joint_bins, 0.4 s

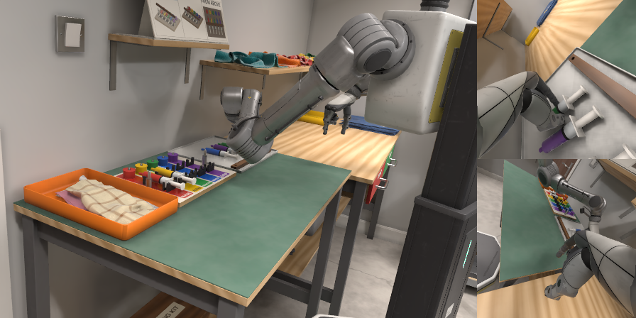R joints 98 80 -143 130 -33 0 99, 408 -223 130, 0 0 -100, 34 94 0, 47, tips 12 8 134, 16 94 136, 7 47 81, -11 43 71. L joints 37 18 -36 90 44 -68 -29, 678 34 21, 19 7 -98, -31 95 0, 8, tips 16 -33 134, 17 -65 135, 7 -48 73, -11 -44 64. Torso joints 757. Base. Camera -400 1083 434, 68 -68 -29, -68 -73 11

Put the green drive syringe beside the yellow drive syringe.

128 128 128 128 128 128 128 115 128 128 128 128 128 128 128 128 128 128 128 128 130 127 132 132 128 121 129 0 128 128 128 128 128 128 128 128 125 128 127 126 128 128 128 128
